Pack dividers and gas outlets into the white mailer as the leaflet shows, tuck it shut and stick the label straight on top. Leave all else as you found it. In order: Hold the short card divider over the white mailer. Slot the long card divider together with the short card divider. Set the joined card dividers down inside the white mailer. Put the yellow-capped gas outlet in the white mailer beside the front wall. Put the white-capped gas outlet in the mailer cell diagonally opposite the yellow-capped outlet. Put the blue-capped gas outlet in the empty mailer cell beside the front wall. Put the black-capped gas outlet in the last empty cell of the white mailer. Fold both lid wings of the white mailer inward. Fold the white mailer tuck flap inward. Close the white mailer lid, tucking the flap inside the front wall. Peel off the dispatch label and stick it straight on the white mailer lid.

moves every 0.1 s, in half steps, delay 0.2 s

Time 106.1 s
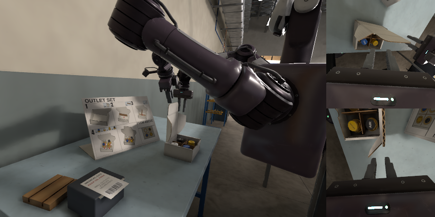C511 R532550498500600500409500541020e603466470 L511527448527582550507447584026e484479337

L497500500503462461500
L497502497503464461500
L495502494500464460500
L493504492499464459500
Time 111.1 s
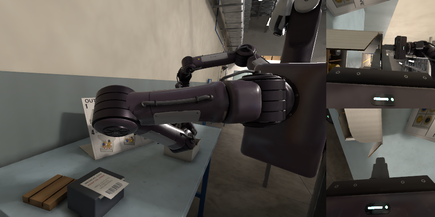C511 R532550498500600500409500541000e603466470 L521550457493493599514401494002e478525339

L495520504527500559500e515548514
L495514504521500546500
L498508501512500526500
L503500500502500506500
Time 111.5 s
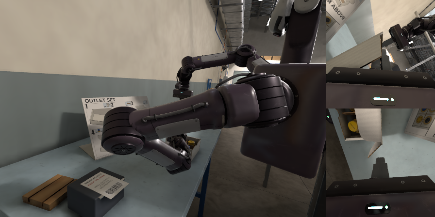C511 R532550498500600500409500541000e603466470 L520555458501470595554420474002e481535343

L506494498491498484500
L509488498483498465518
L510482497476500450500
L510476497471500438500e489464475
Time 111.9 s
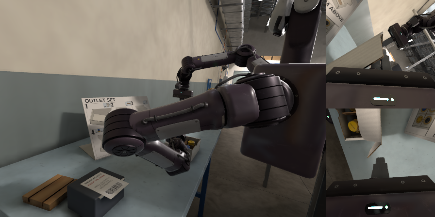C511 R532550498500600500409500541000e603466470 L520554457498475597545413479002e480534341

L509474498469500437500e489454475
L506476498472500442500e490450467
L503478492476500450500e494456466
L502482477483500462500e498460457
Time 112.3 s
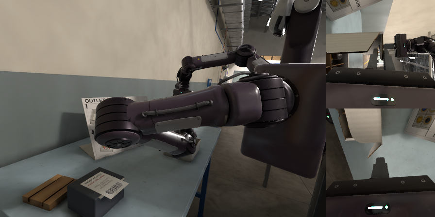C511 R532550498500600500409500541000e603466470 L522549457492501600500400501020e478525334

L504486452493500482500
L507484444493504501526
L507470465484516519500
L501460489476524531500
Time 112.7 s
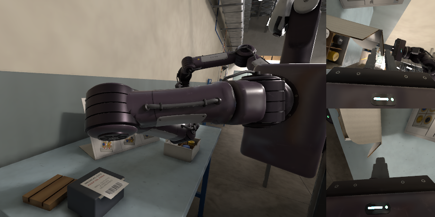C511 R532550498500600500409501541000e603466470 L522545448494512599484402511034e479518321

L494464500475528535500
L490470501474530538500
L484474500478532539500
L483476499481534540500
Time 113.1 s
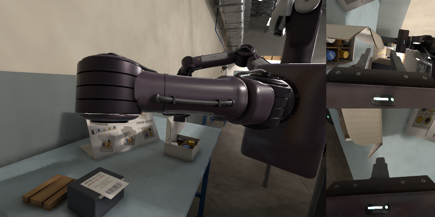C511 R532550498500600500409501541000e602466470 L521537447508529595513405528046e481506313

L483480496484536540500
L485484495487536540500e499468508
L486488493490538538500
L486490493490540538500
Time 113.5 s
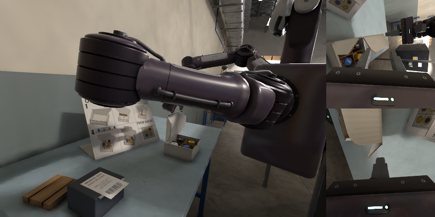C511 R532550498501600500409500541000e603466470 L516533446522545587549418530046e482499313

L485494492491540536500
L484494490495542534500
L485496489496542532500
L485498489497542534500
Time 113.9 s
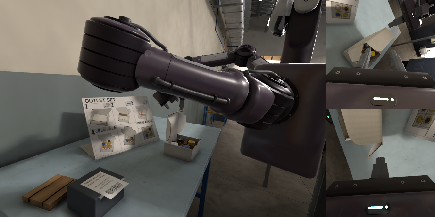C511 R532550498500600500409500541000e603466470 L512531445533557575576437514046e482495316

L485500489499544533500
L487502490499546530500e500466534
L486506493501546528500e503464540
L488508495501548528500e502466543
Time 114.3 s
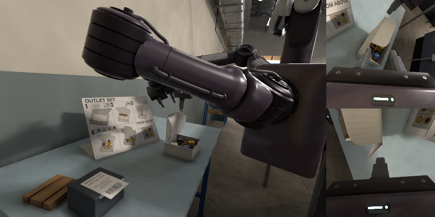C511 R532550498500600500409500541000e603466470 L508532442542567561589458486046e482489322

L490514498501548526500e503466550
R504500499 L491518502502548524500
R506512498 L494526508504548526500
R507524499 L498538513504548526500
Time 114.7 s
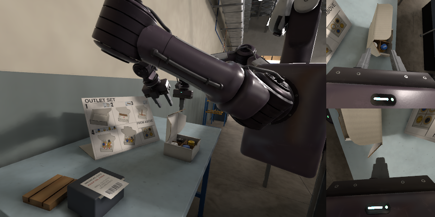C511 R532550498500600500409500541000e603466470 L505535442547575546584476452046e483481331

R508526501501502502500 L498556520505548525500
R507526499 L498574523505544525500
R509526498500502500500 L498590520505534525500
R507524499 L497586515504522520500
